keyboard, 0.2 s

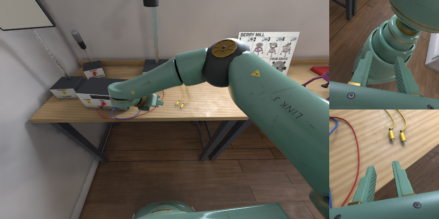R -33 377 383, 49 70 52, 86 -28 -43, 28. L -323 447 -110, 80 59 14, 28 -14 -95, 36. Base. Head -5 48. Camera 479, 0 74 67, 100 0 0

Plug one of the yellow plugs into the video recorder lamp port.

B -10 -23 -3.3
